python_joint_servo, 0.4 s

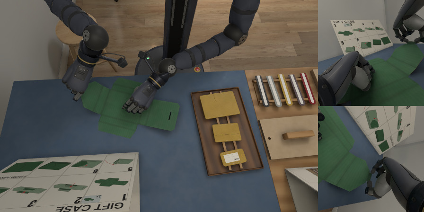R joints 39 40 -58 111 8 -95 42, 529 -249 872, 1 -48 -88, 100 1 1, 14, tips 16 25 108, 18 64 109, 6 45 63, -10 43 56, -22 42 51. L joints 11 9 -47 91 -31 -24 77, 528 -82 810, 41 -56 -72, -86 2 -51, 0, tips 21 -44 80, 18 -48 125, 6 -43 74, -10 -40 66, -22 -39 60. Torso joints 719. Base. Camera 751 107 1501, -35 -9 -93, -26 96 1
right.servo_j([0.681, 0.691, -1.011, 1.934, 0.134, -1.655, 0.737])
right.gripper.move(0.014)
right.move_thumb(0.016, 0.025, 0.108)
right.move_index(0.018, 0.064, 0.109)
right.move_middle(0.006, 0.045, 0.063)
right.move_ring(-0.010, 0.043, 0.056)
right.move_little(-0.022, 0.042, 0.051)
left.servo_j([0.193, 0.162, -0.821, 1.581, -0.546, -0.422, 1.349])
left.gripper.move(0.000)
left.move_thumb(0.021, -0.044, 0.080)
left.move_index(0.018, -0.048, 0.125)
left.move_middle(0.006, -0.043, 0.074)
left.move_ring(-0.010, -0.040, 0.066)
left.move_little(-0.022, -0.039, 0.060)
torso.move(0.719)
base.move(0.000, 0.000, 0.000)

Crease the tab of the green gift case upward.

right.servo_j([0.630, 0.741, -0.952, 1.928, 0.200, -1.541, 0.765])
right.gripper.move(0.000)
right.move_thumb(0.017, 0.032, 0.104)
right.move_index(0.019, 0.052, 0.103)
right.move_little(-0.021, 0.042, 0.051)
left.servo_j([0.195, 0.158, -0.823, 1.563, -0.543, -0.421, 1.350])
left.move_thumb(0.021, -0.045, 0.080)
left.move_index(0.018, -0.045, 0.124)
